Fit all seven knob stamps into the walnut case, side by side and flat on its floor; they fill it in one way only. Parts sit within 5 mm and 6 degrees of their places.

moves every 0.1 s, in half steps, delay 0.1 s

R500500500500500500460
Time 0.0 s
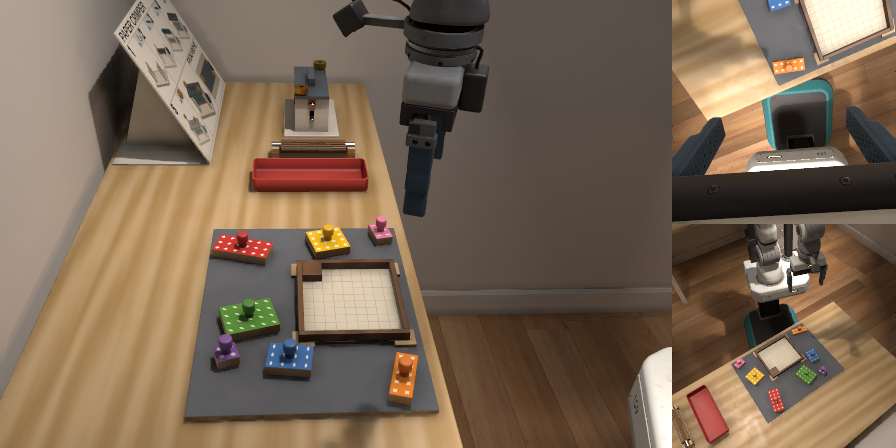C534 R526587392501600500526500597110e618519379

R496508500500500500460
R487518503500500500460
R474540507500498500460
R460562511500496500460
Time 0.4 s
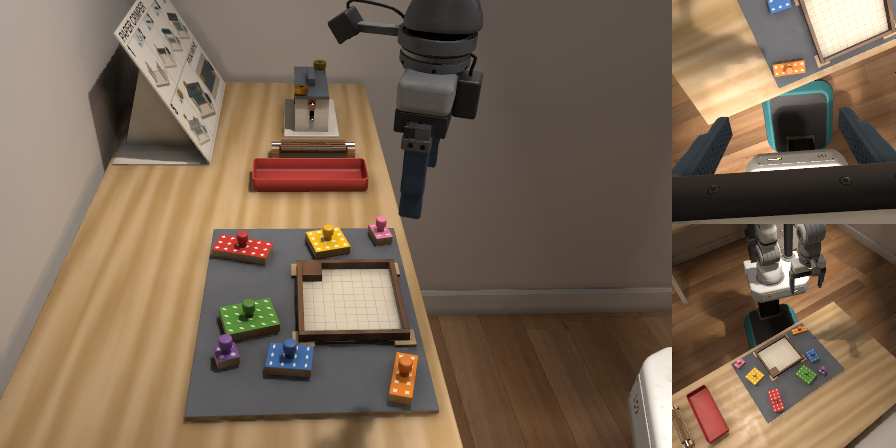C534 R525589393501600500526500597092e616519379

R450578515500492500460
R445584515500488500465
R443586514500486500500
R443586514499486502500
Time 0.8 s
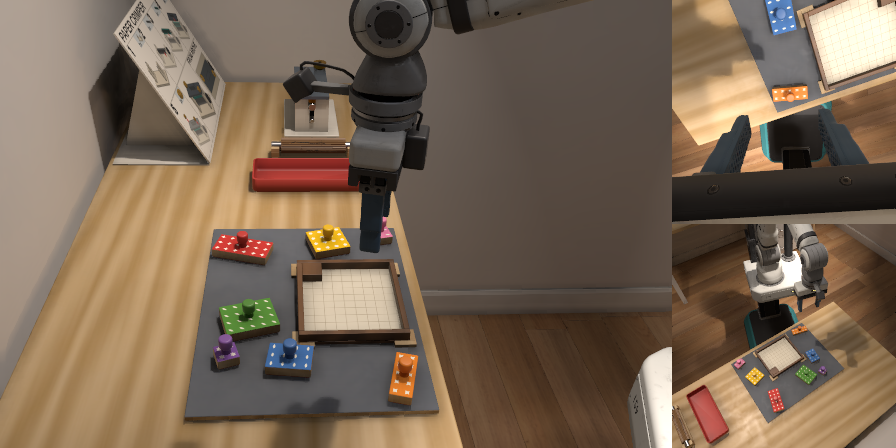C534 R514606395501600500519500598056e604522381

R445586515499488502500
R445584515502488501500
R445584515502488501500
R445586515499490502500
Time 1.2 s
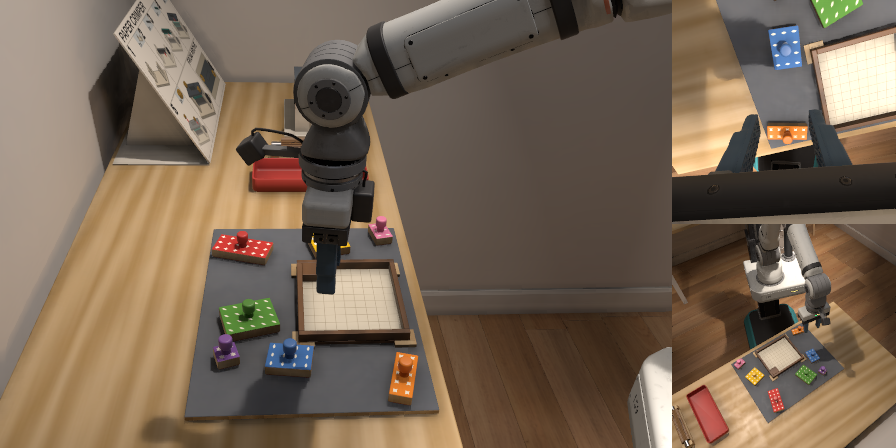C534 R502624398501600500510500600044e588528384

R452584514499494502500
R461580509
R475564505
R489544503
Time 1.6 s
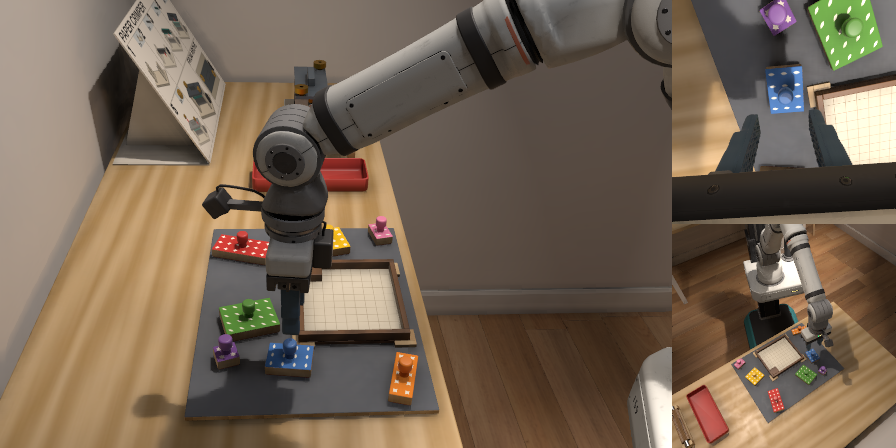C534 R493642401501600499506500600044e573537387

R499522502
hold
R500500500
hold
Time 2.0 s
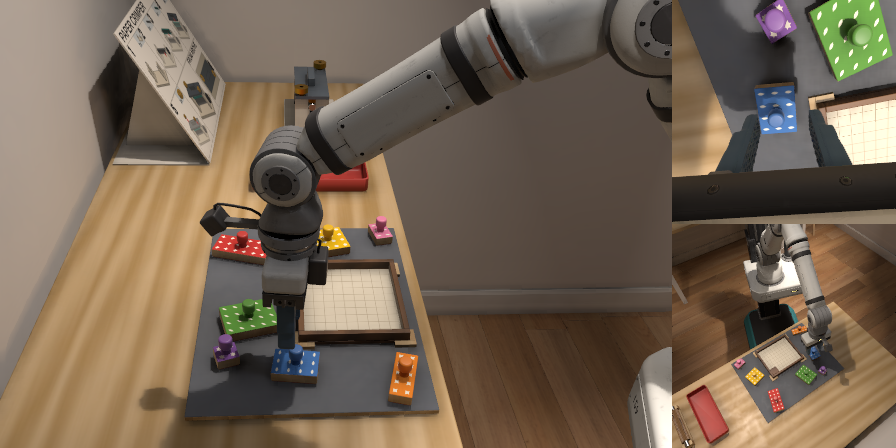C534 R492647401501600500506500600044e570540387

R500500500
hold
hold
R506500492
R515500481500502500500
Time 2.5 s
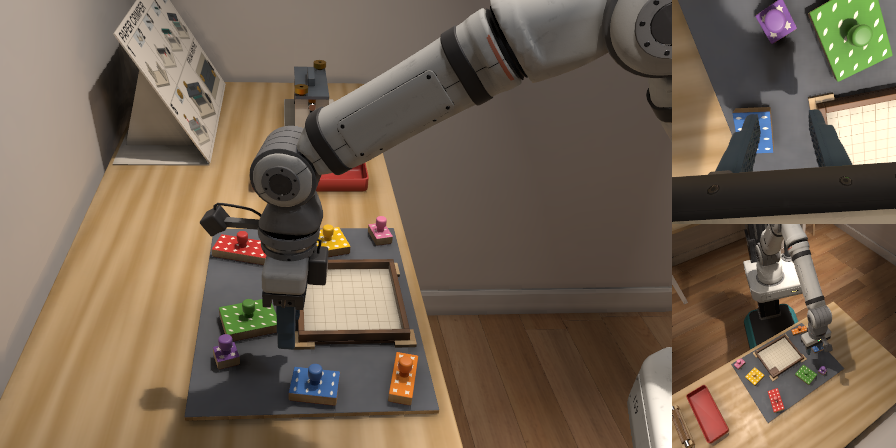C534 R492647401501600500506500600044e570540387

R525500468500504500500
R535506458500506500500
R535508459
R525510468500504500500
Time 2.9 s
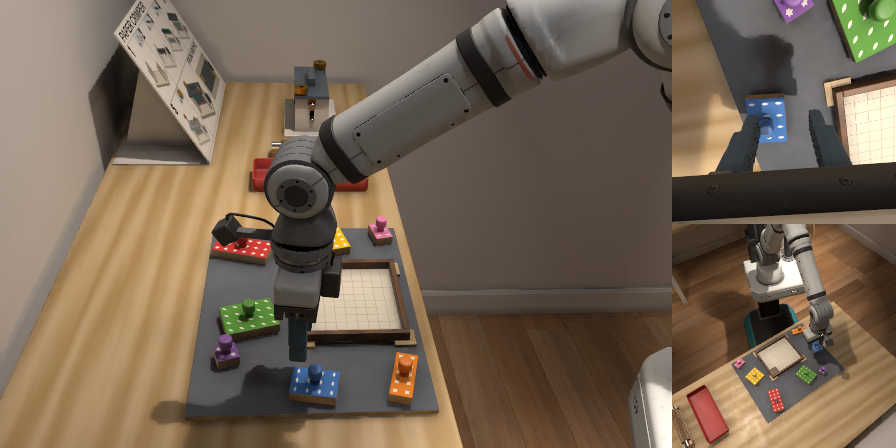C534 R497647395500600500509500600044e573537385

R515518481
R506532492
R503536499
R500530500500500500460
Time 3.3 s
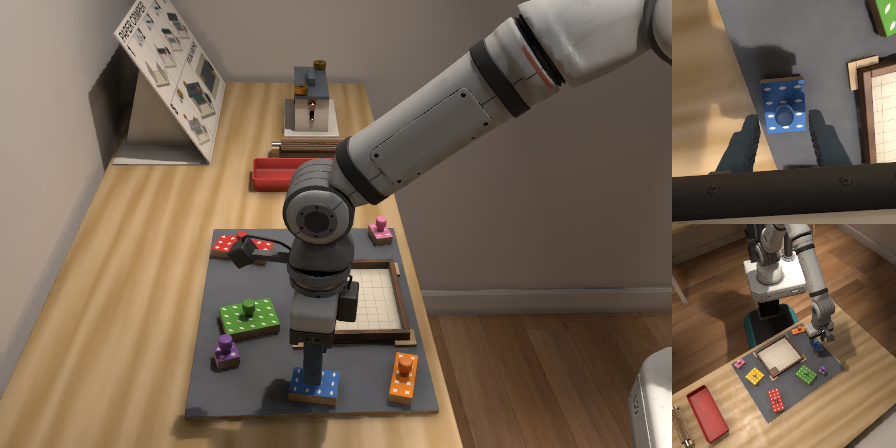C534 R501651390500600500511500599044e574536383

R500520500500500500460
R500512500500500500460
hold
R500500500500500500466
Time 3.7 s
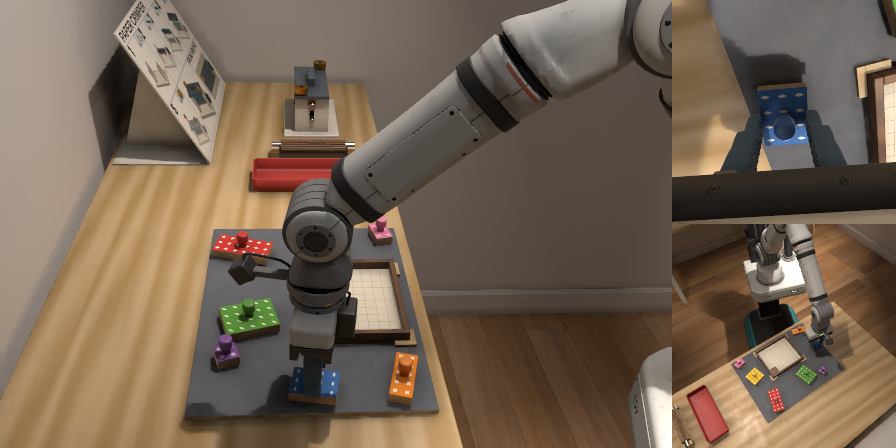C534 R500656390501600500511500599034e571538383

hold
R500500500
hold
hold
R502494501
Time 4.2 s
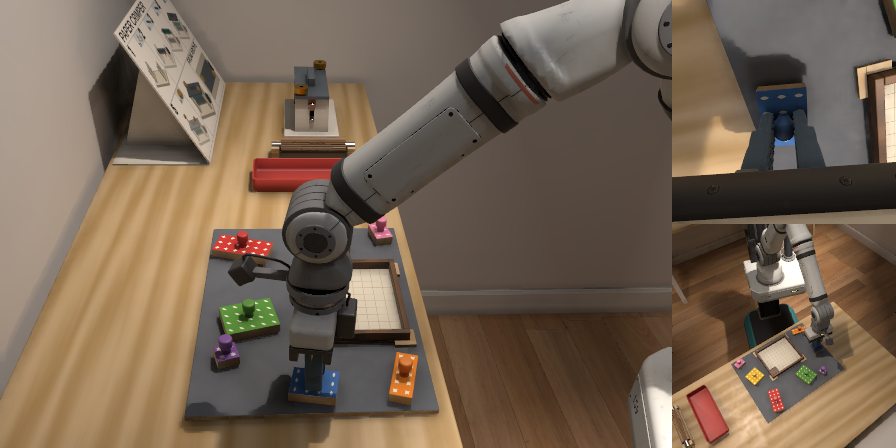C534 R500657390501600500511500599016e571538383

R502484505500498500500
R503470524500490500500
R506460546500482500500
R509462570500478500500
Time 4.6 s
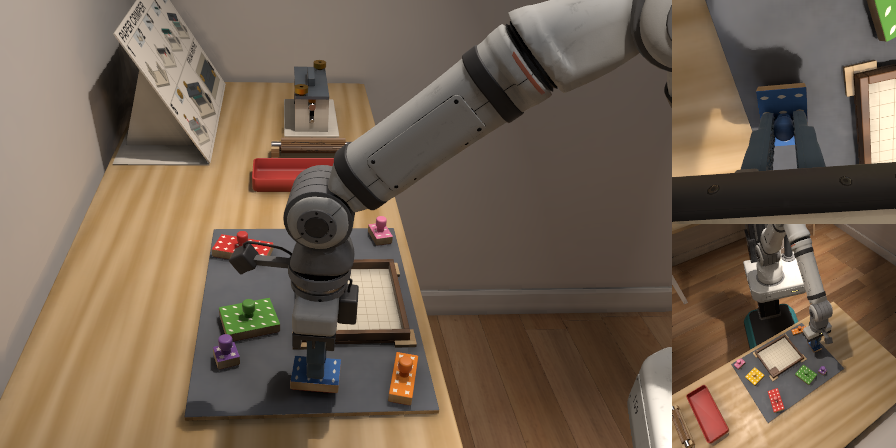C534 R501652394500600500506500600016e573537384

R512470585500478500500
R511488591
R511502587
R509508565
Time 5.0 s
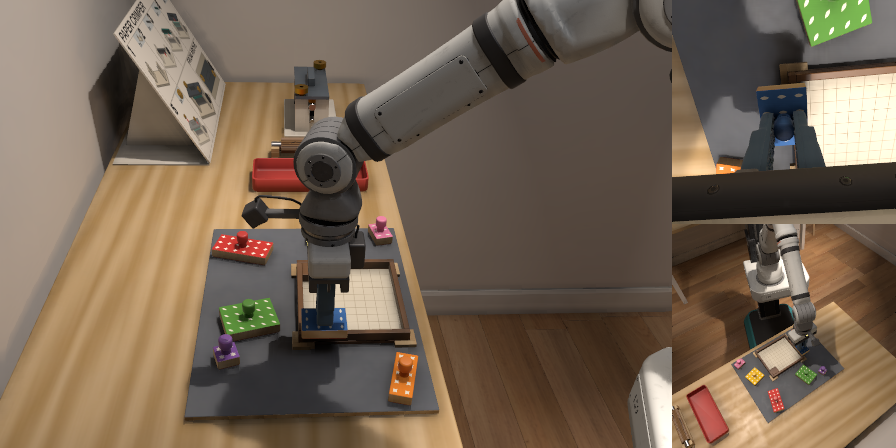C534 R503648411500600499494501600016e576535391

R506506541
R502502519
hold
R500500500
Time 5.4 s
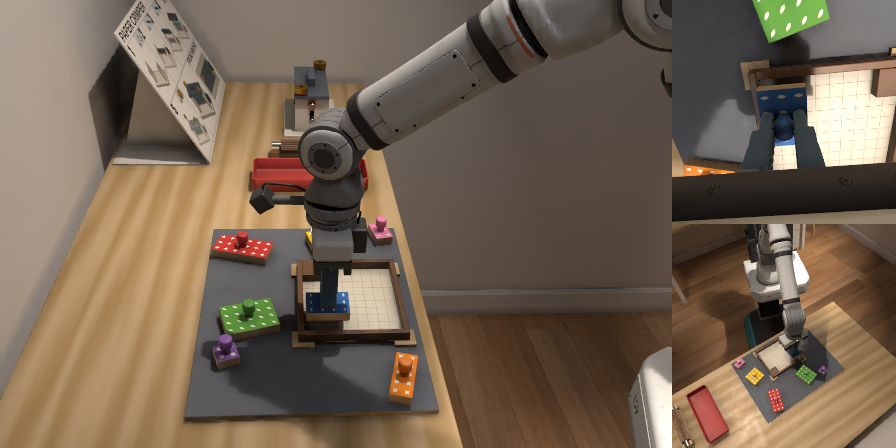C534 R504649419500600499494501600016e576536395

hold
R502500501500498500500
R502504501
R503508499
R501512498
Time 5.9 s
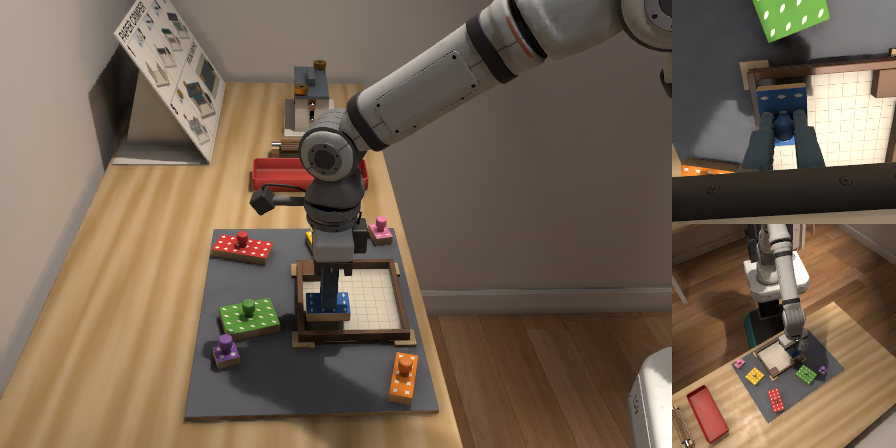C534 R504649419500600500493501600016e576537395

R500516500
R498518499
R497516496
R497512496
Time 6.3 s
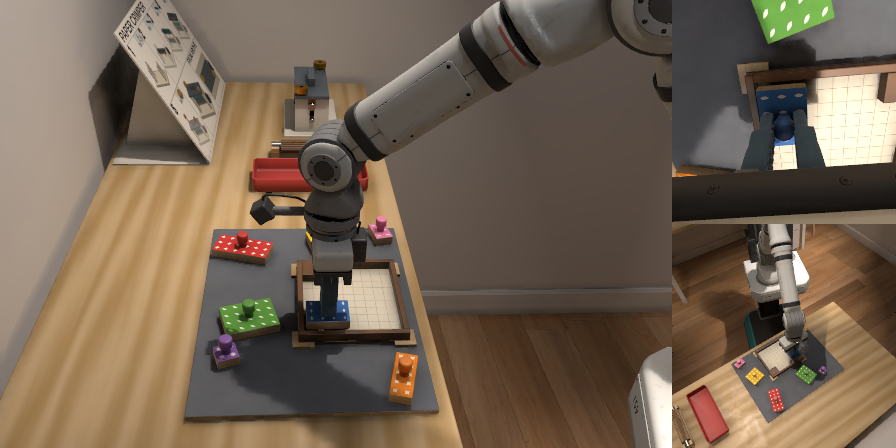C534 R504653419501600499493501600016e574538396

R497510496
R499508497
hold
R500502500
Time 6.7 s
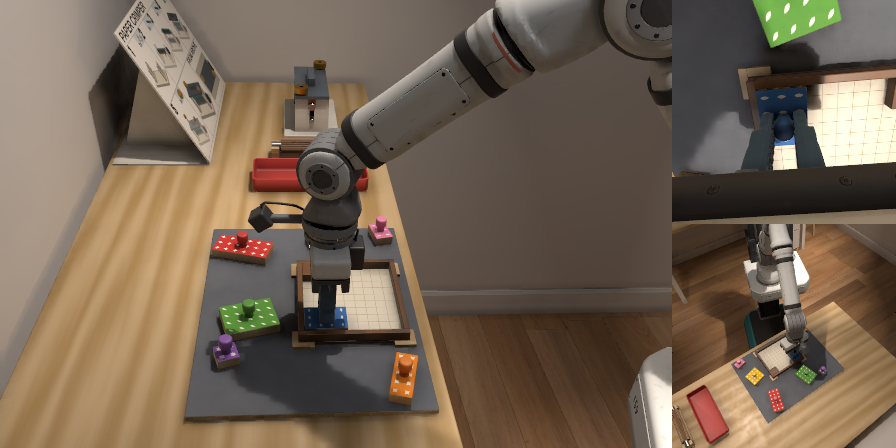C534 R504655418500600500493500600016e573539396

hold
hold
R500502500500500500515
R500502500500500500510
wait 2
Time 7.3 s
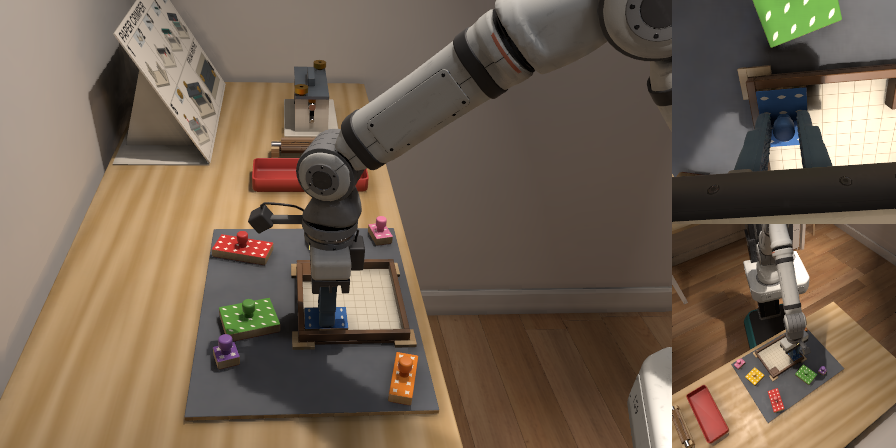C534 R504655418501600500493501600026e573539396

hold
R500498500
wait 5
R503484499
R505466496
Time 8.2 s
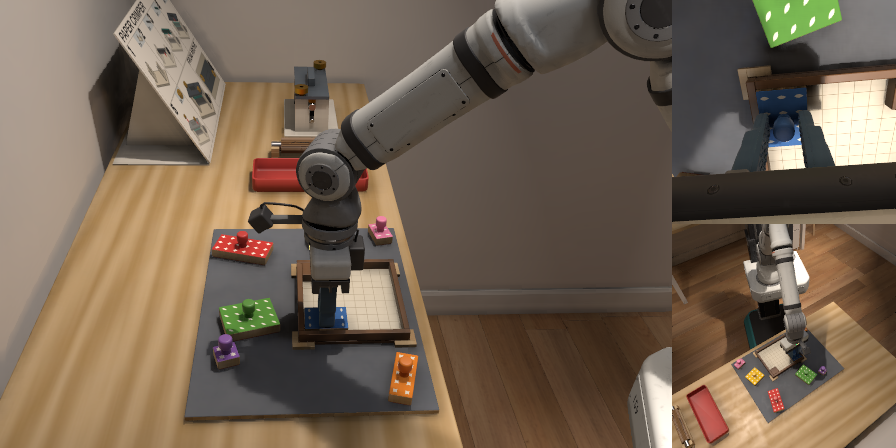C534 R504654418501600500493501600026e573538396

R516446486500508500500
R527440474500516500518
R544458458500526500500
R556482448500532500500
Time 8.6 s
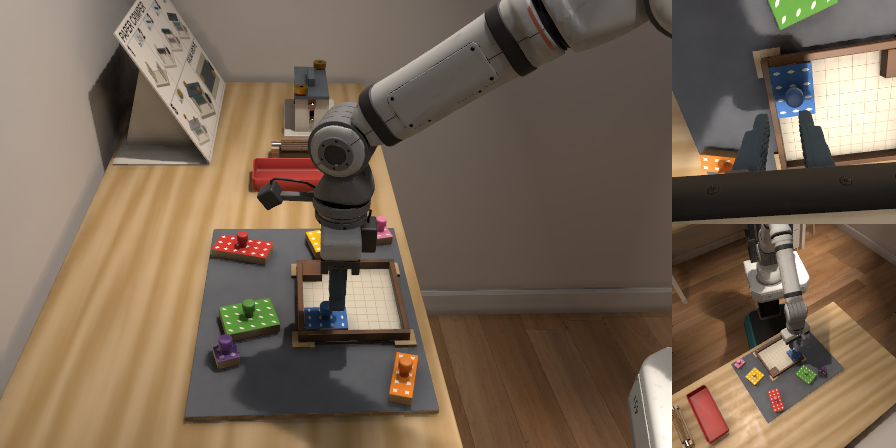C534 R508644414500600500501500600026e579534393

R562500442500528500500
R562506440498520499500
R559512443498512499500
R553514449
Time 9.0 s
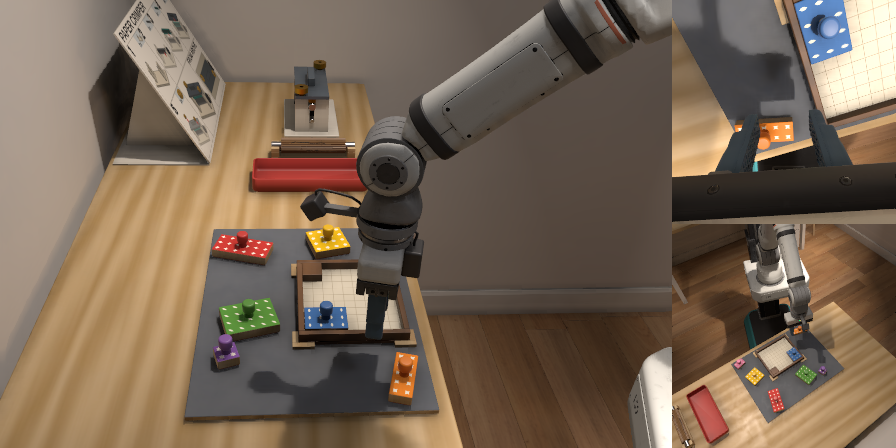C534 R521644402500600500520500598044e590527387

R541512460
R527508474
R513504489
hold
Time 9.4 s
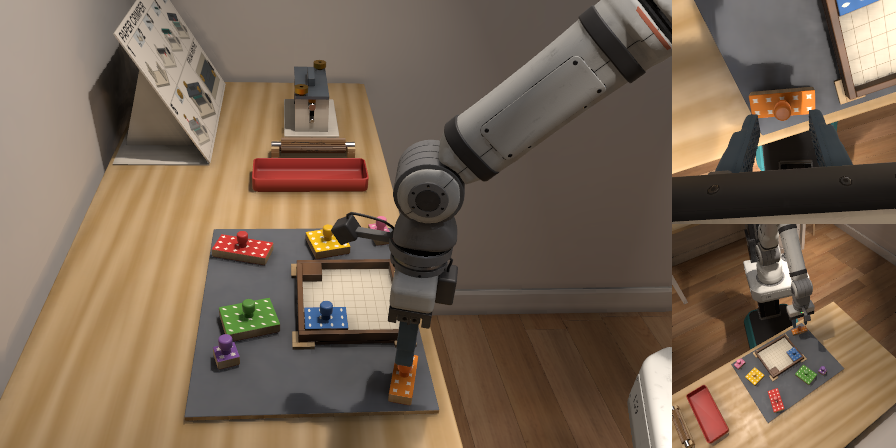C534 R529647395500600500521500598044e596525383

hold
hold
R500510500
R498522499
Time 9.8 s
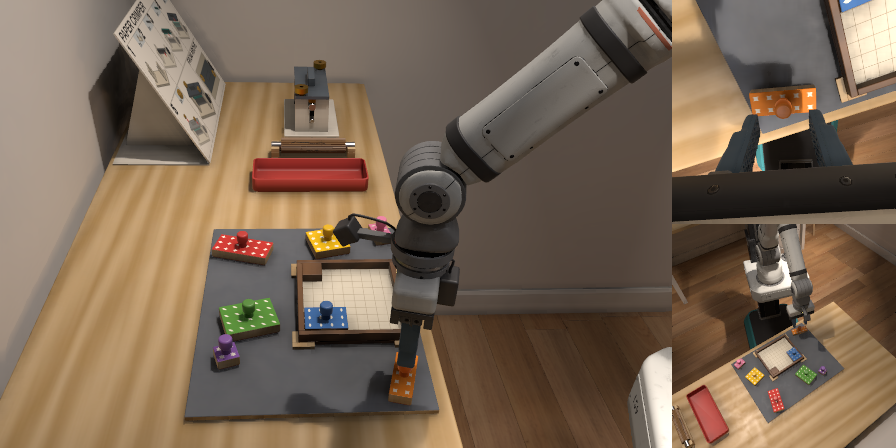C534 R529647395500600499521501598044e595525383

R498532499
R498536499
R500532500
R500524500500500500460
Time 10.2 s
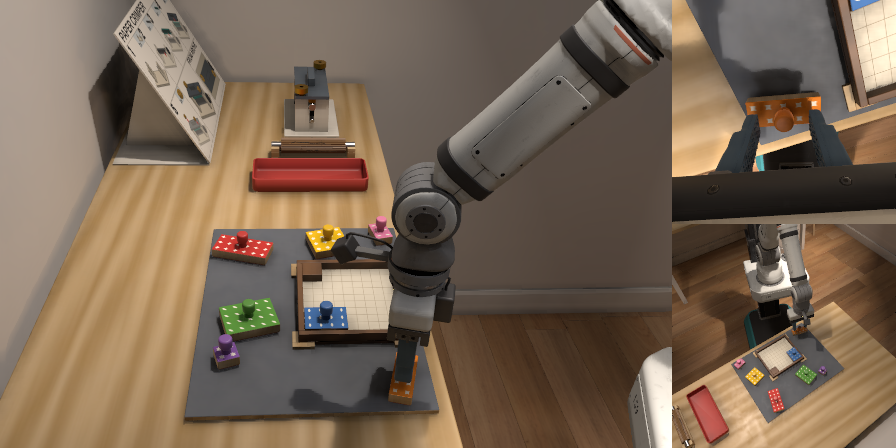C534 R529654394501600499521501598044e591527384

R500514500500500500460
R501508498502500501460
R500502500502500501465
R500500500500500500500
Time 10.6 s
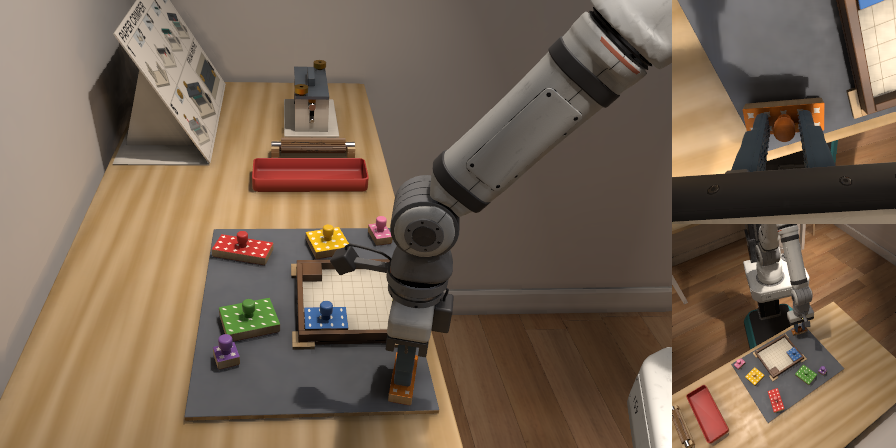C534 R529657394500600500520500598018e589528384

hold
hold
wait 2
R502484501
R497464505
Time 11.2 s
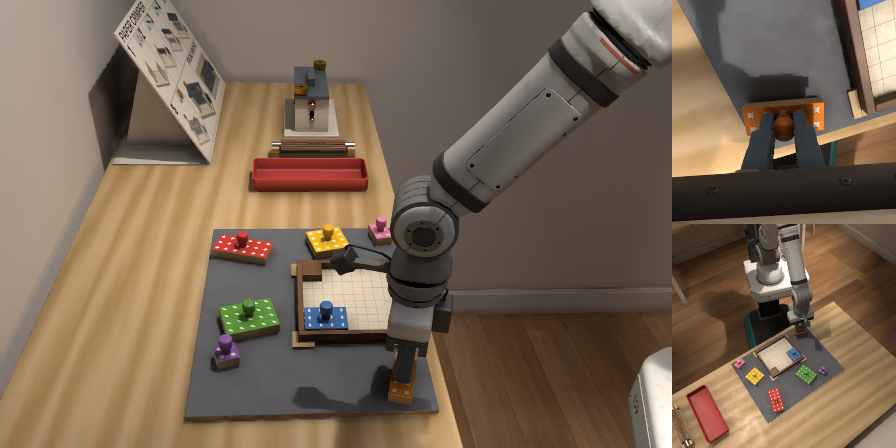C534 R529657394500600500521500598016e588528384

R485440521500494500500
R469428543500488500500
R453442566500484500500
R440466582500480500500
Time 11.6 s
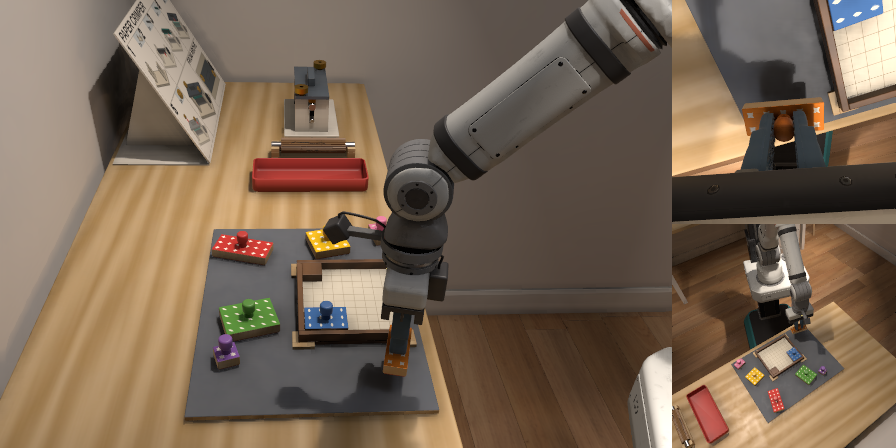C534 R525645399500600500516500599016e594526385

R433488591500476500500
R432496593502476501500
R434500589502480501500
R438502585502486501500
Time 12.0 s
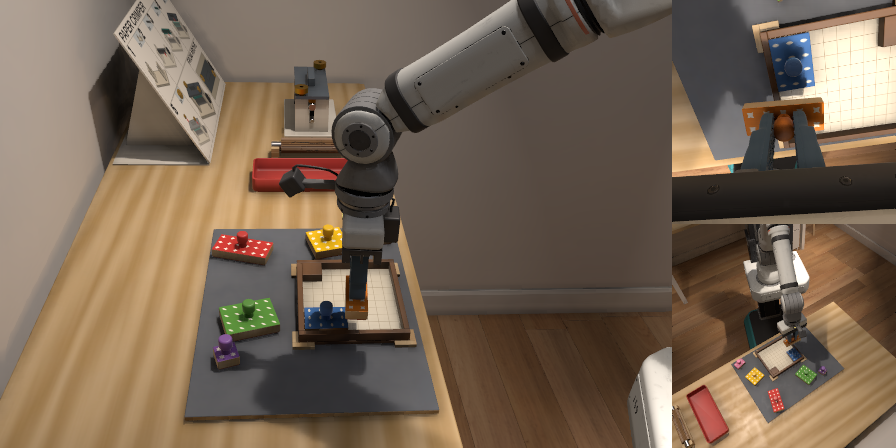C534 R512641417500600499500501600016e585531393

R448516570
R464530549502498501500
R480538526
R494534508
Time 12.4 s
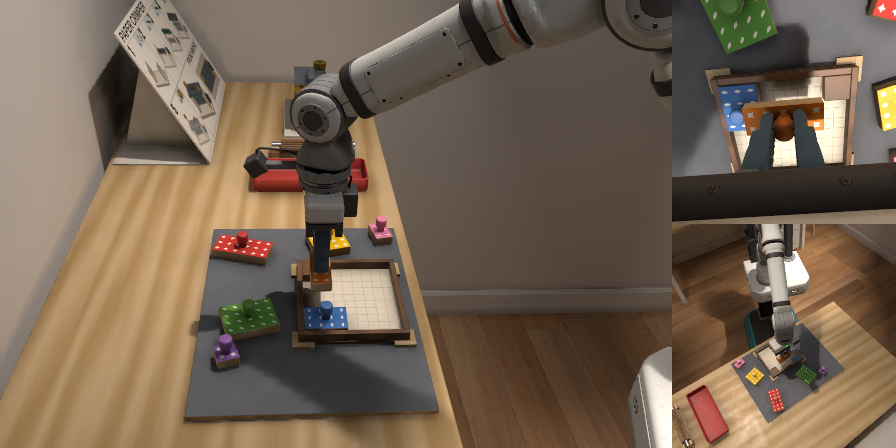C534 R500644432500600499494501600016e574539401

R500520500
hold
hold
hold
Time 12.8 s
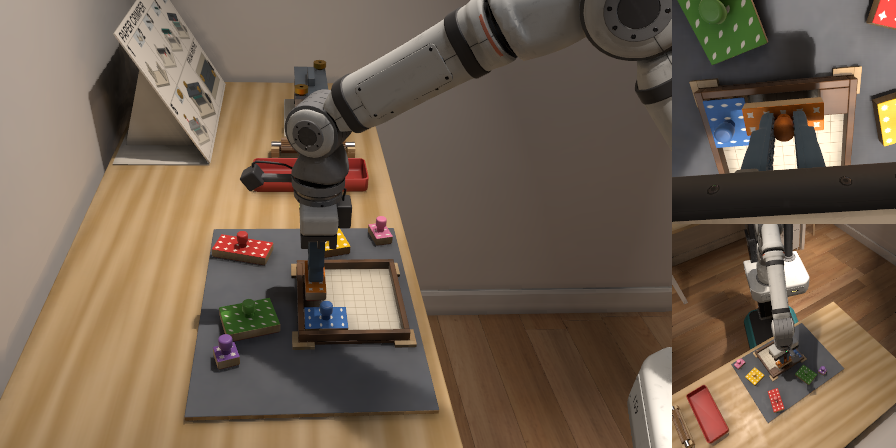C534 R500649433500600500493500600016e572541402

hold
R501502498
R501506498
R500510500
R502512501
R502512501
